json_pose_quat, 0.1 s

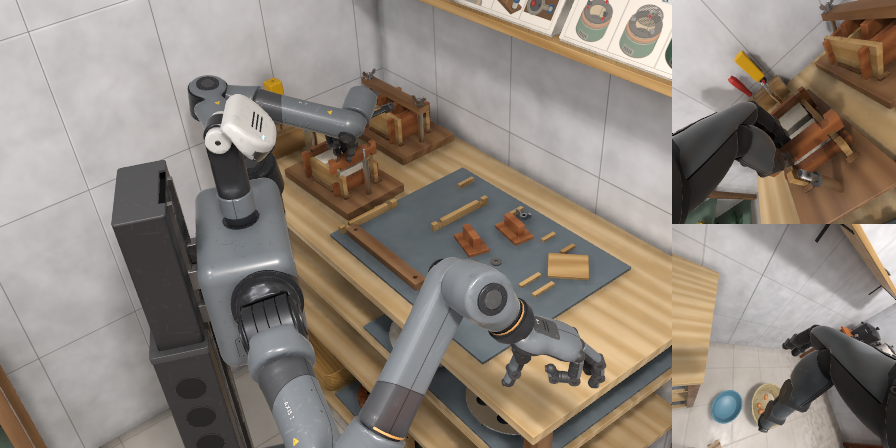R 463 -444 286, 1 -1 -100, 98 -20 1, 96, tips 17 -13 122, 29 106 123, 6 107 125, -13 40 67. L 320 515 134, -3 1 -100, 40 -91 -3, 6, tips 16 -35 123, 25 -59 124, 6 -58 125, -14 -43 56. Base. Camera 123 -1146 1163, 7 80 -60, 98 -17 -12
{"right": {"position": [0.463, -0.444, 0.286], "rotation": [0.005, 0.774, 0.633, 0.000], "gripper": 0.096, "thumb": [0.017, -0.013, 0.122], "index": [0.029, 0.106, 0.123], "middle": [0.006, 0.107, 0.125], "ring": [-0.013, 0.040, 0.067]}, "left": {"position": [0.320, 0.515, 0.134], "rotation": [0.010, -0.978, -0.207, 0.014], "gripper": 0.006, "thumb": [0.016, -0.035, 0.123], "index": [0.025, -0.059, 0.124], "middle": [0.006, -0.058, 0.125], "ring": [-0.014, -0.043, 0.056]}, "base": [0.000, 0.000, 0.000]}

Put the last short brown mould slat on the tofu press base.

{"left": {"position": [0.320, 0.514, 0.132], "rotation": [0.009, -0.978, -0.207, 0.014], "gripper": 0.000, "thumb": [0.018, -0.054, 0.117], "index": [0.024, -0.050, 0.121], "middle": [0.006, -0.048, 0.120]}}
